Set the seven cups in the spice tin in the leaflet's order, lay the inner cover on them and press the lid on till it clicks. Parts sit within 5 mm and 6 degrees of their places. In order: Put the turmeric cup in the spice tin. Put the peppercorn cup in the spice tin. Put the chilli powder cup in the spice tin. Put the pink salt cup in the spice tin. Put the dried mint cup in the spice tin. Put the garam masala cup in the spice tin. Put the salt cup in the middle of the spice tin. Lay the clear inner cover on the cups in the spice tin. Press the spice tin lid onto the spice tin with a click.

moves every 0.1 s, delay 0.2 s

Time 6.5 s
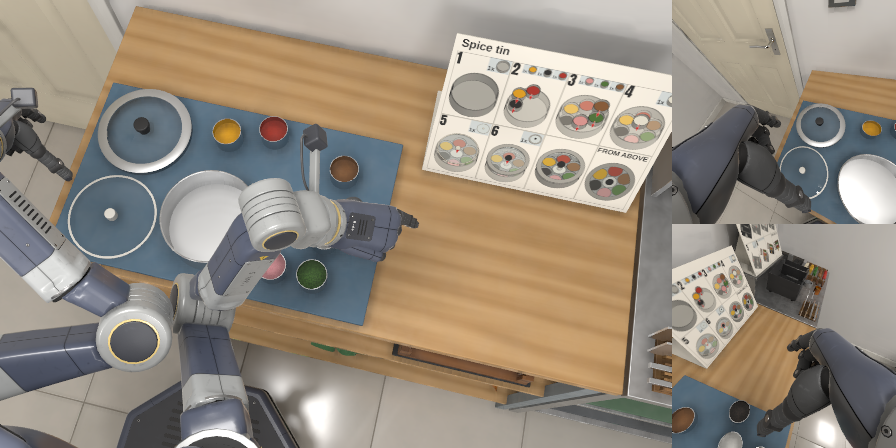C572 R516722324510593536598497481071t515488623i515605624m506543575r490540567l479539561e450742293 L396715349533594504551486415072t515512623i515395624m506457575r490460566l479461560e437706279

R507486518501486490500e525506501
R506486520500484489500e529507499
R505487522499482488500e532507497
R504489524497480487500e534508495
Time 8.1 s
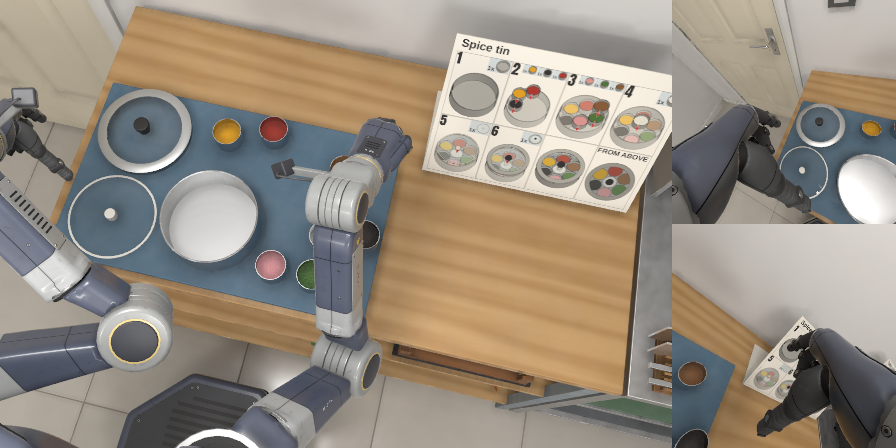C572 R519737353523596516527478594071t515488623i515605624m506543575r490540567l478539560e505753274 L396715349533594504551486415072t515512623i515395624m506457575r490460566l479461560e437706279

R497534486491480505500e518501474
R497531485492483506500e515501476
R496527484494486506500e512500478
R496523484496488506500e510501479
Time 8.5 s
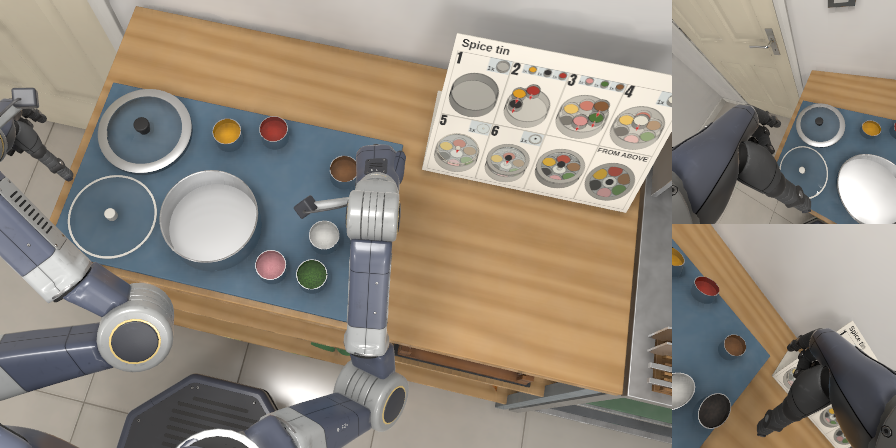C572 R518756347513599505493496600071t515488623i515605624m506543575r490540567l478539560e516754259 L396715349533594504551486415072t515512623i515395624m506457575r490460566l479461560e437706279

R496519486497490506500e508500482
R497515488497492506500e506500486
R497511490498494505500e504499490
R497507493499496503500e503500493
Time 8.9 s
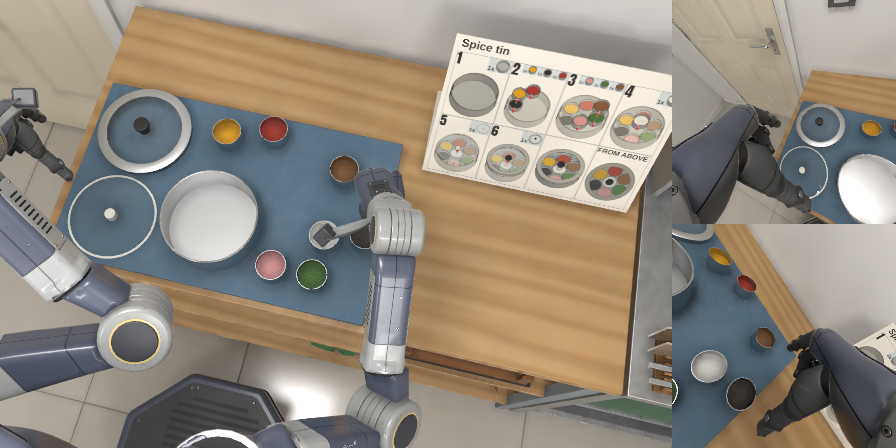C572 R516764341504600501479500598071t515488623i515605624m506543575r490540567l478539560e519755252 L396715349533594504551486415072t515512623i515395624m506457575r490460566l479461560e437706279

R498503496500498502500e502500496
hold
hold
R499499499
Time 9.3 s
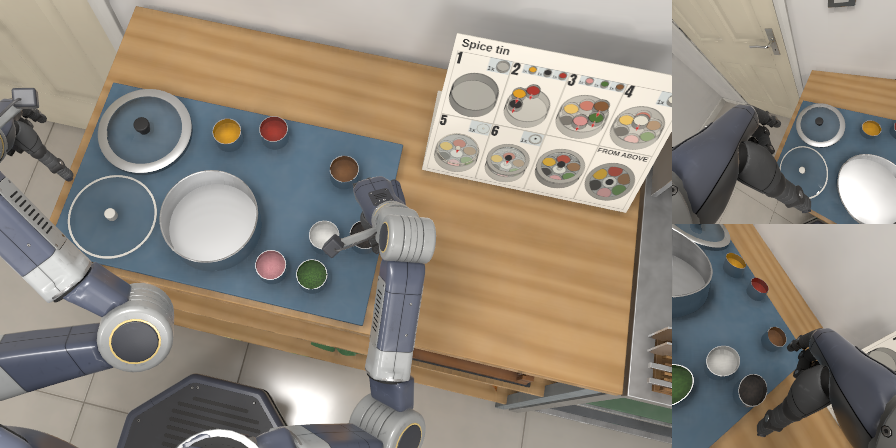C572 R516767339500600500474500597071t515488623i515605624m506543575r490540567l478539560e521755248 L396715349533594504551486415072t515512623i515395624m506457575r490460566l479461560e437706279

hold
hold
hold
R498499498
R498498498
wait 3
